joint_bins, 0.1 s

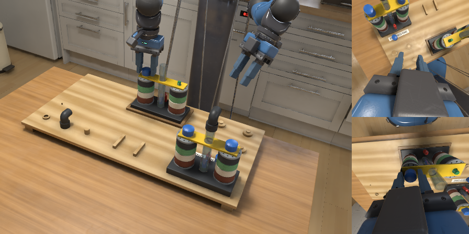R joints -24 3 104 0 -107 -162, 419 -62 179, 0 0 -100, -11 99 0, 39. L joints 20 -10 126 24 -97 -48, 429 246 252, 41 -28 -87, -57 -82 0, 37. Torso joints 790. Base. Camera 1306 383 741, -75 -27 -60, -40 91 8

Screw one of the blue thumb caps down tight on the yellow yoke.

128 128 128 128 128 123 70 128 128 128 128 128 128 101 128 128 128 128
